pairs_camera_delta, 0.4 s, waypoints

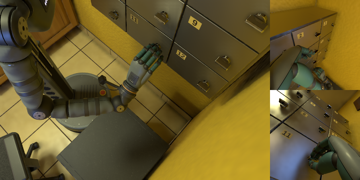R 59 -136 707, 63 -72 30, 5 -35 -94, 10, tips 15 33 124, 21 59 125, 4 57 126, -13 56 122, -28 58 109. L -142 -338 270, 15 85 50, -96 24 -12, 96, tips 15 12 123, 21 -106 124, 4 -107 125, -13 -107 122, -28 -104 102. Camera 1139, 2 -36 -93

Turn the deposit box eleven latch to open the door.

R: position x=+0 y=+0 z=-1 rotation rx=+9.5 ry=-10.8 rz=+4.4 grip=-7 thumb thumb_x=+0 thumb_y=+4 thumb_z=+0 index index_x=+0 index_y=-6 index_z=+0 middle middle_x=+0 middle_y=-2 middle_z=-1 ring ring_x=+0 ring_y=-3 ring_z=-1 little little_x=+0 little_y=-6 little_z=+0 | L: position x=+0 y=+0 z=+0
